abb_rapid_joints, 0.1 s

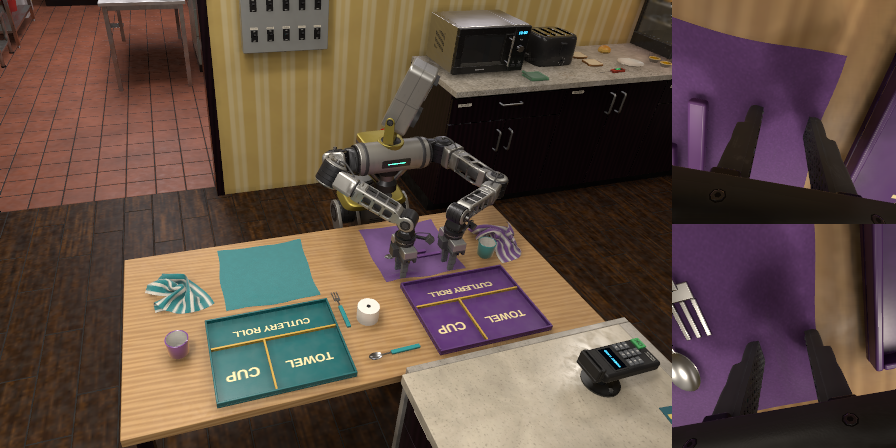R joints 115 24 -125 86 -64 69 -39, 495 -127 13, 1 0 -100, 100 -1 1, 35. L joints 89 17 -85 78 88 -94 -30, 499 50 13, 0 0 -100, 100 -1 0, 35. Torso joints 290. Base. Camera 1708 -798 1178, -77 27 -58, 30 95 4
T_ROB_R: MoveAbsJ [115.5,23.6,-124.8,86.3,-63.8,69.4,-38.6], vmax, fine, tool0;
T_ROB_R: g_MoveTo 34.8;
T_ROB_L: MoveAbsJ [89.0,16.9,-85.1,77.6,88.0,-94.4,-29.9], vmax, fine, tool0;
T_ROB_L: g_MoveTo 34.9;
Set_torso [290.0];
Set_base [0.0,0.0,0.0];

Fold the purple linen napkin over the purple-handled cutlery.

T_ROB_R: MoveAbsJ [115.5,24.0,-125.1,87.4,-64.1,69.0,-38.0], vmax, fine, tool0;
T_ROB_R: g_MoveTo 30.0;
T_ROB_L: MoveAbsJ [88.6,17.3,-85.2,78.6,87.8,-94.0,-29.4], vmax, fine, tool0;
T_ROB_L: g_MoveTo 29.9;
Set_base [-0.1,0.0,0.0];
